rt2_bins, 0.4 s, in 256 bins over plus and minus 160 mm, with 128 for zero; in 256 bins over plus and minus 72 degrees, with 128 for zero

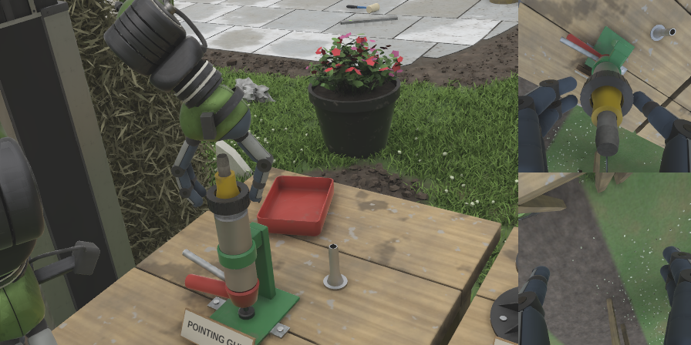R 611 -400 225, 8 -2 -100, 98 -20 8, 126, tips 0 -75 146, 12 74 147, -12 74 147. L 517 -55 228, -1 0 -100, 85 53 -1, 63, tips 0 40 145, 12 -40 146, -12 -39 146. Camera 1039 -525 640, -61 63 -48, 75 65 -11

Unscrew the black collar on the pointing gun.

0 128 128 128 128 128 128 0 128 128 128 128 128 128 128 128 128 128 128 129 128 128 58 146 128 126 129 128 132 128 128 131 128
